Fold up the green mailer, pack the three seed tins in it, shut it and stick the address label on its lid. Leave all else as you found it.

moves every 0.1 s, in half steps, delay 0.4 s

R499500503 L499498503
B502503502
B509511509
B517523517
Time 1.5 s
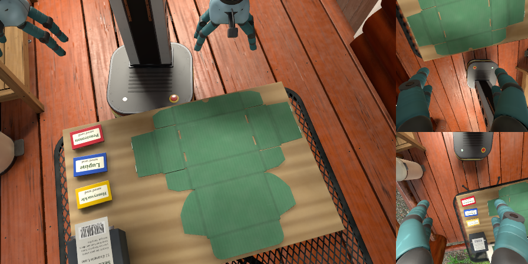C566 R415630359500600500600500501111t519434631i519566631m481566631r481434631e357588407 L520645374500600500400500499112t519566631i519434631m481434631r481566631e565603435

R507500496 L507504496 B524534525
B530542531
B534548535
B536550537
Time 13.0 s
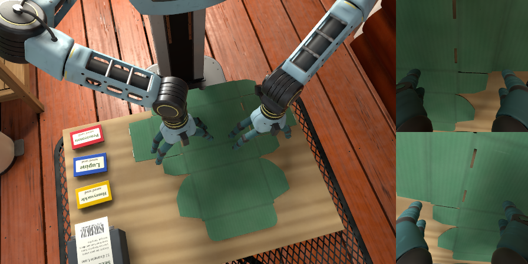C566 R493692329506599491587499549111t519426627i519575626m481575626r481425626e421610352 L547697334496600492597505523112t519573627i519424625m481424625r481575626e593608392

R521514616462404522500t500512500i500488500m500488500r500513500 L494514523t500496501i500505501m500505501r500495501
R523522610459404522500t500512500i500489500m500489500r500512500 L498520513t500504499i500494498m500494498r500507498
R521528598462414518500t500511500i500489500m500489500r500511500 L498520505
R515538576465434512500t500505500i500489500m500489500r500511500e613494512 L499520503i500497499
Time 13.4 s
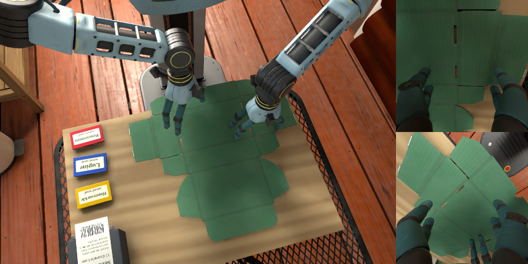C566 R495686350503598481546515587103t519442631i519561631m481561631r481439631e423602354 L545697342499600498597502523103t519560632i519441633m481441633r481558633e593607393

R510550549472458506500t500504500i500496500m500496500r500505500 L499518503r500502499
R506560524475478500500i500496500m500496500r500504500 L501524502i500498499m500499499
R502556508481490499500t500506500i500492500m500493500r500507500 L501526502
R501536502t500501500i500497500m500497500r500502500 Lt499500500
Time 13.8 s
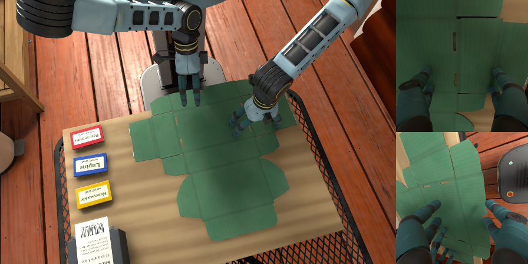C566 R499690367507592461493539592074t519457631i519547631m481547631r481454631e439597355 L544699344499600499597501523108t519563631i519438632m481438632r481562632e593608392

Rt500506499i500491499m500490499r500510499 Li500497499m500498499r500501500
R501504497499500498500t500498500i500501500m500501500r500498500
Ri500502500 Lr500501500
Li500496499
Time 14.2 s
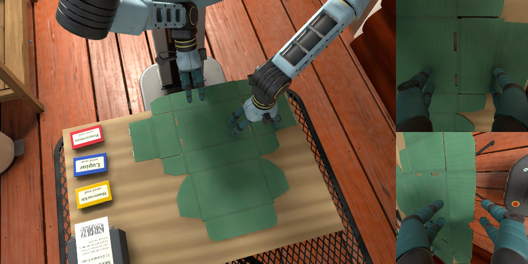C566 R500699371512585449480552583062t519461631i519540631m481540631r481460631e456601356 L544699344500600499597501523109t519564631i519438631m481438631r481563631e592608391

Rr500498500 Lt499499500
Lm500498500
Lt500498500i500496499
Li500495499
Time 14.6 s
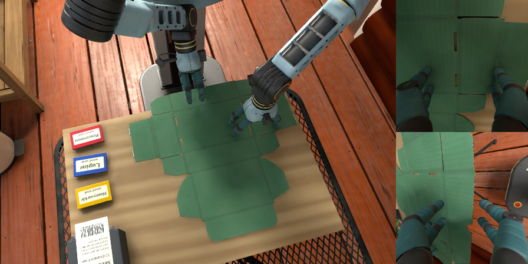C566 R500700371512585448481553583062t519460631i519539631m481539631r481461631e458603356 L544700344500600499597501523109t519564631i519438631m481437631r481563631e592608391

R503500496 Lt500498501
hold
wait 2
L502524504501500502500
Lm500499500
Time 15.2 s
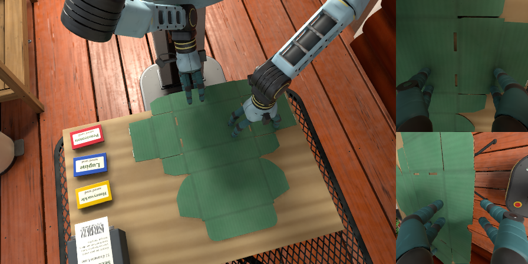C566 R500700371512585449481553583064t519460631i519540631m481540631r481460631e457603356 L544700344500600499597500523111t519564630i519437631m481437631r481563631e592608391

R500500496
R502500478
R505498459 Li500498500
R508484455505500502500 Lt500497502
R509466461511500503500e450464504
R507450467516500505500 Lm500500499
R510442463519500506500m500497500
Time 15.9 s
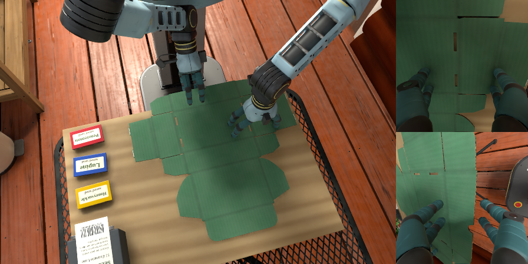C566 R501700370512585449481553583064t519460631i519540631m481540631r481460631e457602355 L544700344500600499597500523111t519563631i519436631m481436631r481563631e592608391

R513444457522500507500i500495500m500495500 L502524504
R517452448523502506500i500493500m500493500 Li500499500m500500501r500501501
R520466440522502504500m500492500 Lt500497501i500500499m500500501
R519478433522500504500i500492500m500492500
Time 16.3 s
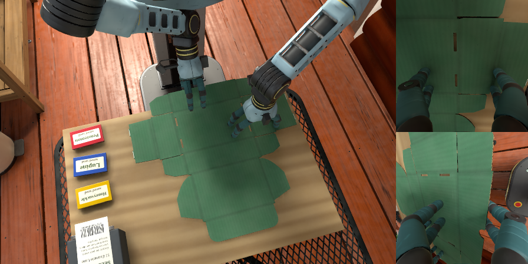C566 R501696364511588453480548585069t519459631i519545631m481545631r481460631e449598355 L544699344500600499597500524112t519563631i519436631m481437631r481563631e592608391

R520494431522500504500m500492500 Li500503501m500505502r500497501
R520508431521500505500i500492500m500491500 Lt500494502i500510504m500511503r500490503
R519522433521500505500i500492500m500491500 Lt500490503i500516505m500517504r500484504
R515530440519500506500i500492500m500491500 Lr500484503
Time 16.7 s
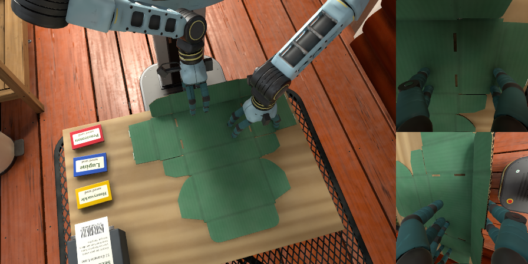C566 R503688356508593465479536591068t519459631i519544631m481544631r481460631e439595356 L544700344500600500597500524112t519564631i519436631m481436631r481564632e592608391

R512526455514500504500i500492500m500491500
R506518474m500491500
Rm500491500
R503506494499502498500i500492500m500490500 Lt500492502i500513503m500512503r500488503
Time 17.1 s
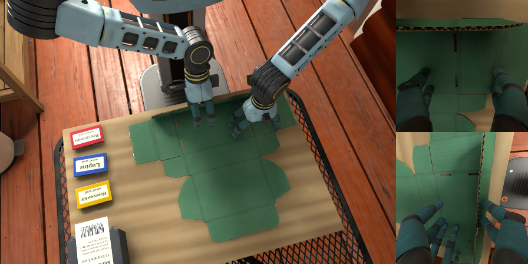C566 R506688346505597477477523595066t519459631i519542631m481543631r481460631e436599354 L544699344500600499597500524111t519563631i519437631m481438631r481563632e592608391

R498494510495502498500e499482507 Li500511503m500511503r500489503
R494482531492502498500i500491500m500489500 Lt500493502m500510503r500490503
R489480551490500498500 Li500509502m500508502r500491502
R485486565 Lt500495502i500508502m500507502r500492502
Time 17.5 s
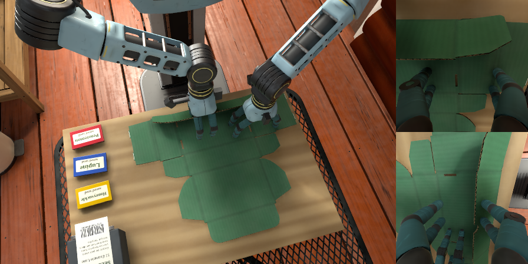C566 R507691341503599484477516596066t519459631i519542631m481542631r481460631e437603352 L544699344500600499597500524108t519563632i519438632m481440632r481561632e592608391

R484502568493500499500i500498500m500496500 Lt500495501i500507502
R484516568492500498500i500503500m500499500 Lm500506501r500493502
R484528568487500498500i500506500m500501500 Li500506502
R485532565486500496500i500506500m500504500 Lt500496501i500505501m500504501r500495501
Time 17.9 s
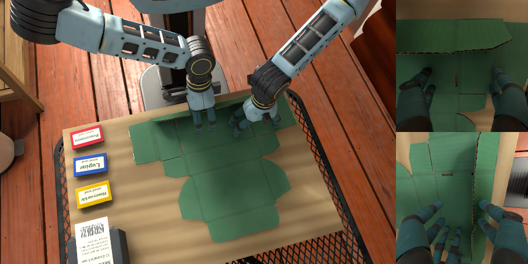C566 R506689345505598481478519596060t519459631i519536631m481536631r481460631e436600353 L544699344500600499597501524108t519562632i519438632m481440632r481561632e592608391

R490524549489500497500m500506500 Lt500497501i500504501m500502501r500496501
Rm500506500 Lt500498501i500503501m500501501r500497501
Li500502501m500500501r500498501
Ri500501500 Li500502500r500499500
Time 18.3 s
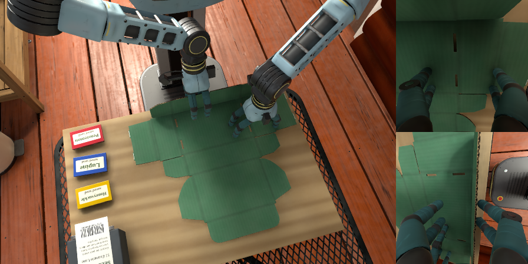C566 R503690357506597476478525594060t519459631i519536631m481533631r481460631e437597355 L544699344500600499597501524108t519563631i519438632m481440632r481561632e592608391

Lt500499501m500499500
Rm500501500 Lt500499500i500501500
Rt500505500i500495500m500495500r500505500e505494504 L502516504r500499501
R499502498498498501500 L502498504t500500501i500499501m500498500r500501501
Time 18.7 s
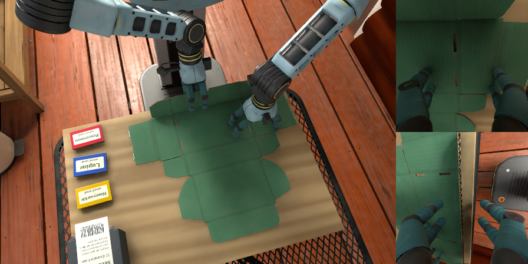C566 R502693363507595471478530593064t519459631i519540631m481539631r481460631e440597355 L544699344500600499597501524109t519563631i519438632m481439632r481562631e592608391

R498502496t500505500i500495500m500495500r500505500 L505478509498502505500t500502500i500497500m500496499r500503500
R496500497498496501500t500505500i500495500m500495500r500505500 L510460519493502517500t500503500i500497500m500495499r500504500
Rt500505500i500495500m500495500r500505500 L517446536483502532500
Rt500505500i500495500m500495500r500505500 L522442554475502547500
R499500503t500505500i500495500m500495500r500505500 L525444564470502559500e615550656
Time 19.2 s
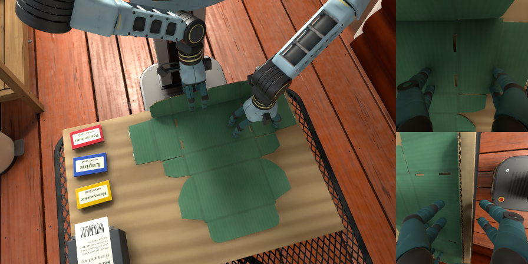C566 R502693362507595471478530593058t519463631i519537631m481537631r481463631e441596355 L544699344499600499597501524110t519563631i519437631m481439632r481562631e592608392

Rt500505500i500495500m500495500r500505500 L527446567469504564500e609580682
Rt500505500i500495500m500495500r500505500 L524454571467504565500
Rt500505500i500495500m500495500r500505500 L519464578468508563500
Rt500505500i500495500m500495500r500506500 L510476587467510561500
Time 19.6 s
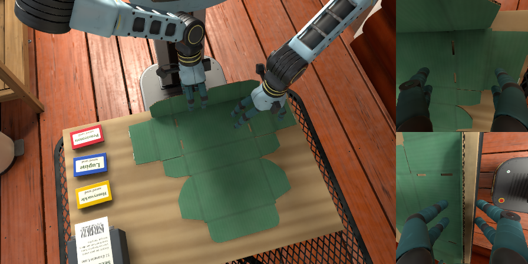C566 R501693362507595470476530592047t519469631i519532631m481532631r481468631e440595356 L546692348485598492596517522112t519566631i519434631m481434631r481566631e604607404

Rt500505500i500495500m500495500r500506500 L503484596466514559500
Rt500505500i500495500m500495500r500506500 L499492600466514559500
Rt500506500i500495500m500495500r500506500 L496494602466516559500
Rt500505500i500495500m500495500r500506500 L493496601465516557500e457526623
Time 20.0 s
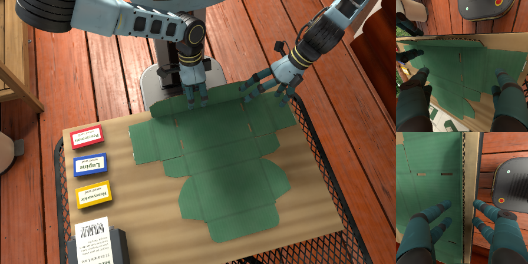C566 R502693362507595470476530592035t519475631i519527631m481526631r481473631e441595355 L550684360450583476583554513112t519566631i519434631m481434631r481566631e620621435

Rt500506500i500495500m500495500r500506500 L493496601465516557500e460508594
Rt500506500i500495500m500495500r500506500 L496496586470512550500e469500564
Rt500506500i500495500m500495500r500506500 L499496553479508534500
Rt500506500i500495500m500495500r500506500
